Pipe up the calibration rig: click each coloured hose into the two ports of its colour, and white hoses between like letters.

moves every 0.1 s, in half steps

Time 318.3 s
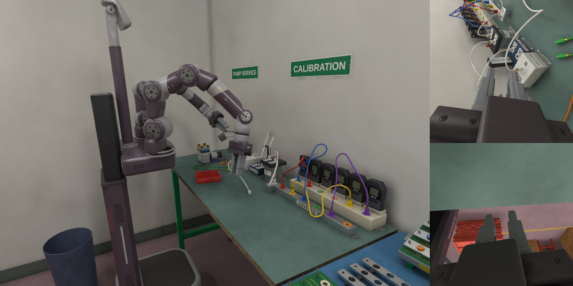C514 R512595488480595477562494422023e470495509 L508575616555551434472586543023e427505624

R517526563479440520500 L479498514535556471500
R518526561478440516500 L479500514533554471500
R519526559479440514500 L480502515529554469500
R521528559479438512500 L480502515527556469500
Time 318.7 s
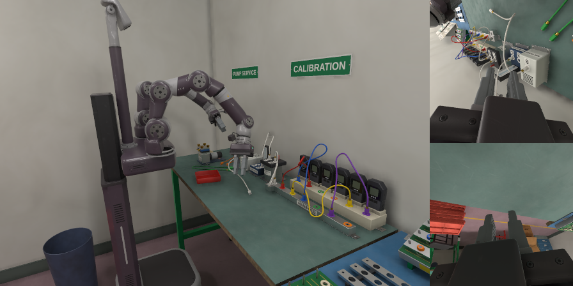C514 R517601502485587452591494459023e477501521 L504575619538557427515575565023e431508628

R522530560480438510500 L480504515525556470500
R524532562480438508500 L482504515523556470500
R527536566481438506500 L480504515523558468500
R529544571482440505500 L480504515522560465500
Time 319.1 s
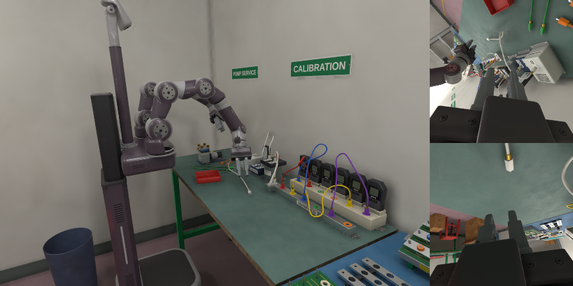C514 R523609516506577437600498506023e480508535 L500576623519563425559554560023e435512631

R528548570484444503500 L482504515520560464500
R522546556489462503500 L482506515518560466500
R515540539496482501500 L483506513515560467500
R506524519 L485508514514560469500
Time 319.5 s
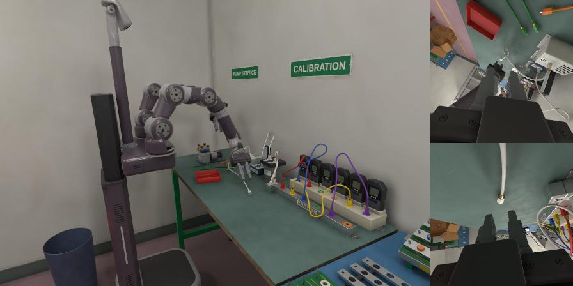C514 R528618527520572434596501529023e482519546 L497578627502569428591529530023e440515633

R501508503503498499500 L484506516512560468500
L482506515511560468500
L485508514508558469500
L490506511506546475500
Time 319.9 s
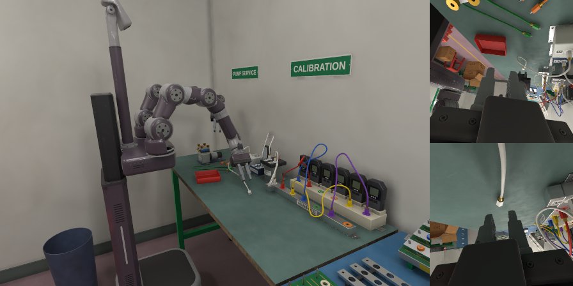C514 R528619527520573435595500530023e482519546 L494580631489575435599505489023e443518633

R498498499 L493504508505532485500
L494502504502518492500
hold
hold
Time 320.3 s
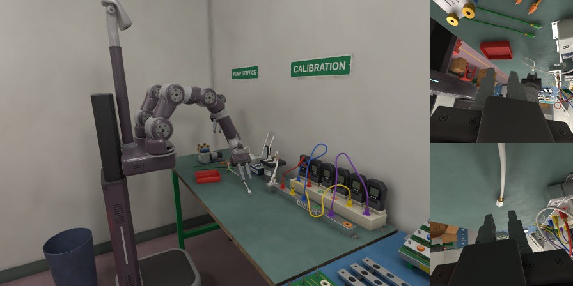C514 R528618527520573435595500530023e481519546 L493580632486576437598500478023e444519633

hold
R504518482500502500500
R510536470502502501500
R510540470502502501500 L499498497
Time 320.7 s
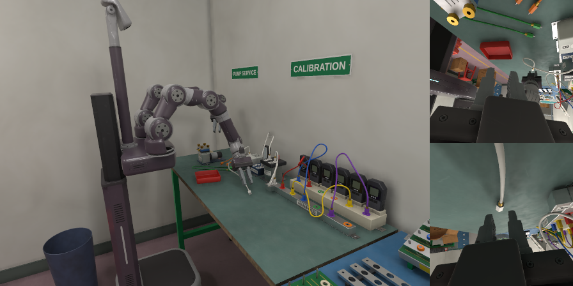C514 R529624523519574435596501529023e484522545 L493580632486576437598500478023e444519633

R506534475
R502526482
R500516487
R501510492
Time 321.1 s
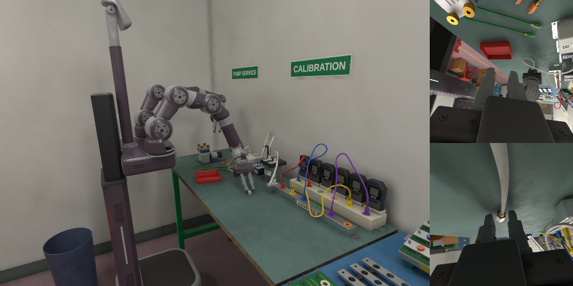C514 R530629520519574435596501528023e486527543 L493580631486576437598500478023e444519633

R501506496
hold
hold
hold
R499498497500500500477
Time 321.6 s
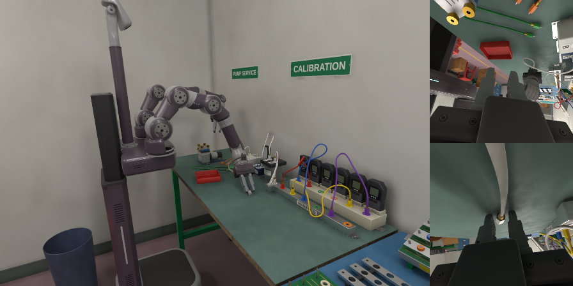C514 R530630520519574435596500528023e487528543 L493580631486576437598500478023e444519633

hold
R498498499
hold
R498482499
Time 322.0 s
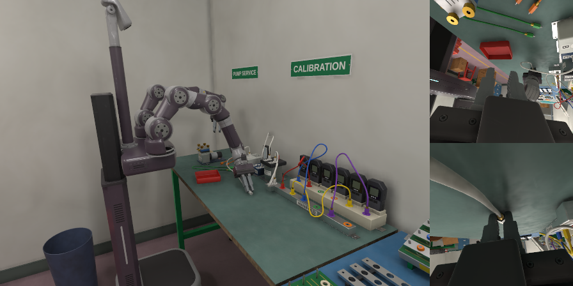C514 R530630520519574435596501528012e487528543 L493580631486576437598500478023e444519633

R496454499
R490428499503508499500
R477412501508520496500
R466418508515532492500
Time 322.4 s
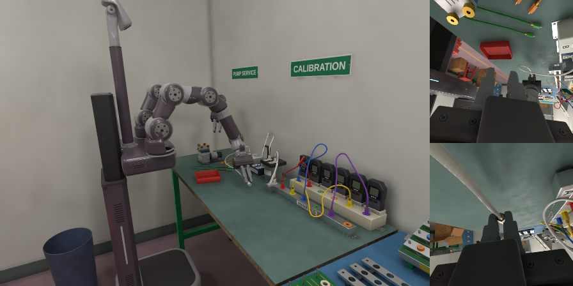C514 R528616520516575436597498522012e482516540 L493580631486576437598500478023e444519633

R461436515520542490500
R467454523523546487500
R475466530524546485500
R482474536527546482500
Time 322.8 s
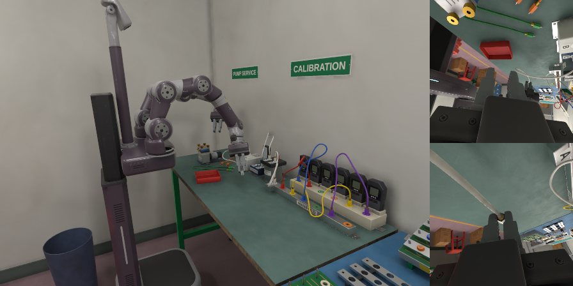C514 R521605525506584446599486490012e476505537 L493580631486576437598500478023e444519633

R488476542530546480500
R495474549532546479500
R500474551532544479500
R507474551534540480500
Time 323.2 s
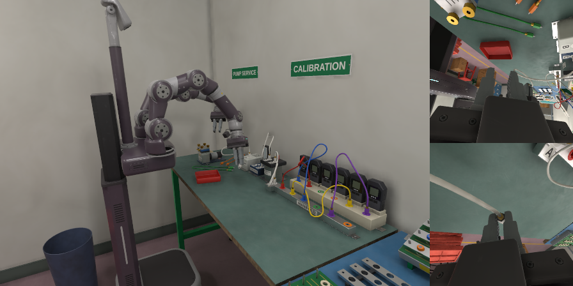C514 R520600535505593464586478455012e471499535 L493580631486576437598500478023e444519633

R514470553534538480500
R520466555534538480500
R524462556536536480500
R526454555536532480500
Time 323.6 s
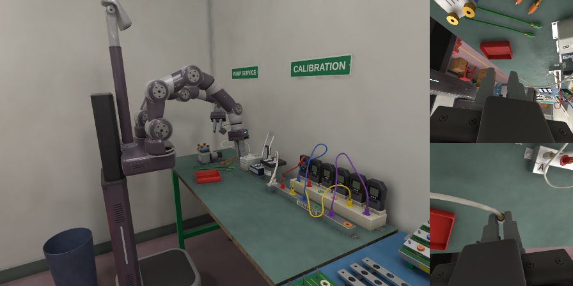C514 R525593547513598486567481428012e467494532 L493580631486576437598500478023e444519633

R531446559537530478500
R535438560537526476500
R536430558537522476500
R533420559535516476500
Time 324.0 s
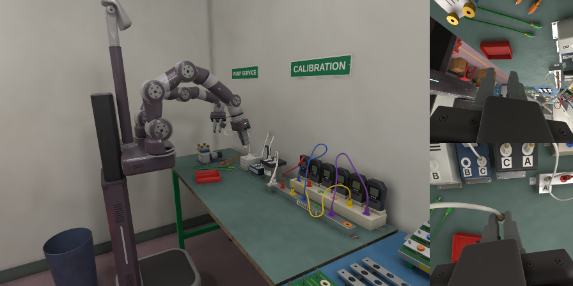C514 R532580559529595508548492413012e461490530 L493580632486576437598500478023e444519633

R530410562530508474500
R517420571524498472500
R500438584521486473500
R502474589520482471500
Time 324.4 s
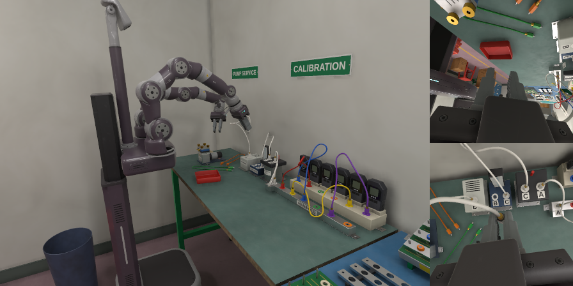C514 R536564575547585526548500413012e454486529 L493580631486576437598500478023e444519633

R521524583519486468500
R536564564518492472500
R537588542513498481500
R530598518508504488500
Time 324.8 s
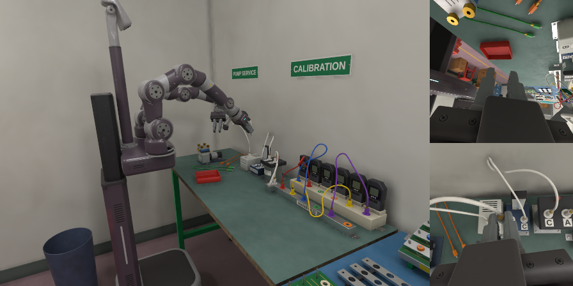C514 R543575589559571538554500416012e460495536 L493580632486576437598500478023e444519633

R523606501504510493500
R520604490499514496500e501630503
R514596488499512497500
R514586496
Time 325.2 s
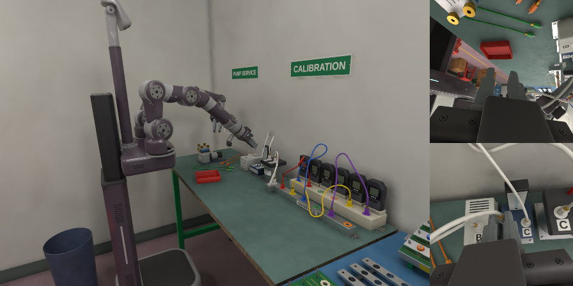C514 R548596590564569535548500412012e462519537 L493580631486577437598500479023e444519633

R511576497500504500500
R507564498
R503550499
R499528497e510516508 Le500502500
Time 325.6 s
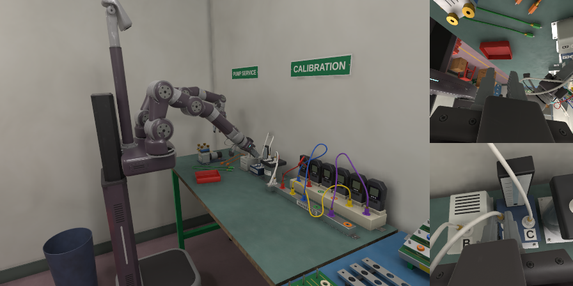C514 R550610590564569534546500411012e466530539 L493581632486576437598500478023e444520633

hold
hold
hold
hold
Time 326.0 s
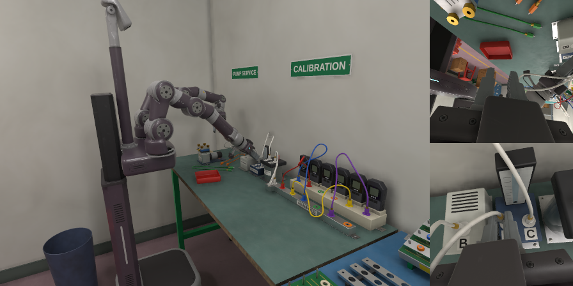C514 R550611590564569534546500411012e467529540 L493580632486576437598500478023e444519633

R499498497
hold
hold
hold
R499504496501500503500
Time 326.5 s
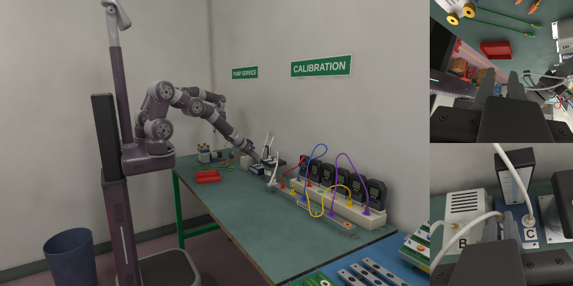C514 R550611590564569534546500411012e467529540 L493580632486576437598500478023e444519633

R501512492503500503500
R502514494503500503500
R499512497
R498506499
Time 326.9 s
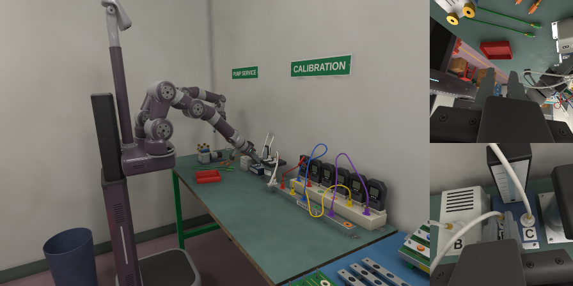C514 R551614589563570535546503411012e468531540 L493580632486576437598500478023e444519633

hold
hold
hold
hold
R499500497501500498500
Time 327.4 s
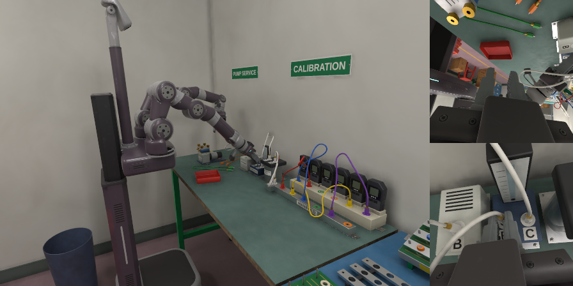C514 R551614589563570535546502411012e468532540 L493580632486576437598500478023e444519633

R497502497
R497506497
R496510499
R497514497500500500500e505510504
